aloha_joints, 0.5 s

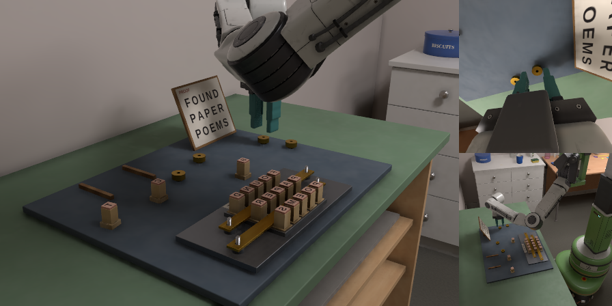R joints -26 48 80 92 -48 -98 -133, 737 -213 59, 0 -1 -100, 96 -27 0, 33. Torso joints 503. Base. Camera 335 718 385, 43 -83 -36, -89 -46 0
[-0.453, 0.839, 1.403, 1.599, -0.843, -1.708, -2.326, 0.35, 0.503, 0.000, 0.000, 0.000]

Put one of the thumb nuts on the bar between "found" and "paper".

[-0.444, 0.837, 1.402, 1.579, -0.833, -1.686, -2.320, 0.35, 0.503, 0.000, 0.000, 0.000]
